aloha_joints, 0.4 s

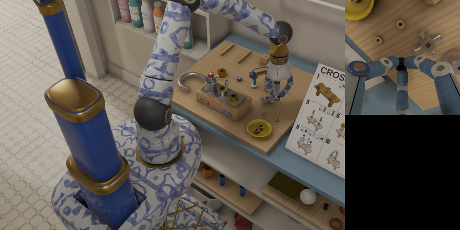R joints -15 37 -49 105 32 52 -72, 481 -181 834, 1 -5 -100, 91 41 -1, 12, tips 0 -15 146, 11 6 146, -13 7 146. Torso joints 432. Base. Camera -485 -652 1799, 49 52 -70, 65 -76 -10
[-0.264, 0.641, -0.863, 1.827, 0.561, 0.912, -1.263, 0.08, 0.000, -0.015, 0.146, 0.011, 0.006, 0.146, -0.013, 0.007, 0.146, 0.432, 0.000, 0.000, 0.000]

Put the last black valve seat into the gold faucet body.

[-0.610, 0.313, -0.990, 2.105, 0.325, 0.882, -1.210, 0.00, 0.000, -0.008, 0.143, -0.001, 0.000, 0.139, -0.002, 0.001, 0.140, 0.432, 0.000, 0.000, 0.000]
